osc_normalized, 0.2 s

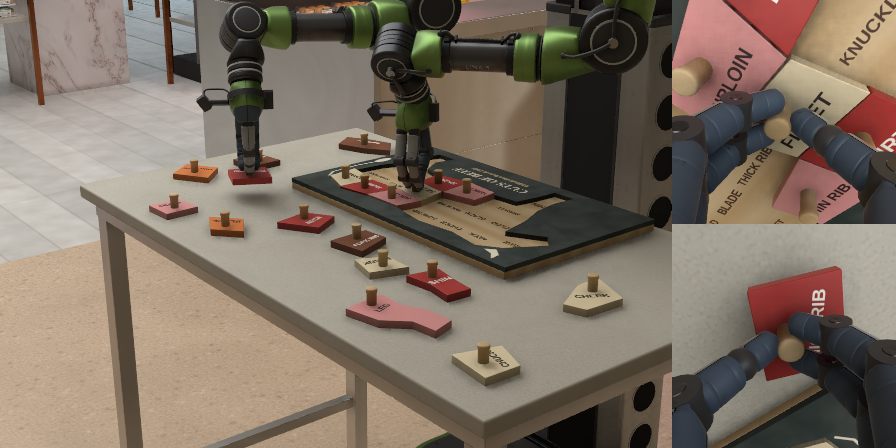R 483 -294 915, -4 -8 -100, -49 -87 9, 4, tips 0 -11 146, 12 11 147, -12 9 147. L 271 -88 897, 4 9 -99, -89 -44 -8, 5, tips 0 12 145, 12 -8 146, -12 -12 147. Base. Camera 1424 1324 1475, -54 -77 -34, -82 58 -2

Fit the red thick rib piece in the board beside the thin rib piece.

[-0.032, 0.046, 0.133, -0.046, 0.016, 0.221, 1.00, 0.000, 0.008, -0.001, 0.000, 0.000, 0.000, 0.000, -0.006, -0.001, 0.000, 0.005, 0.012, 0.010, -0.010, 0.000, 0.79, 0.000, 0.025, 0.000, 0.000, -0.016, 0.000, 0.000, -0.021, 0.002, 0.000, 0.000, 0.000]
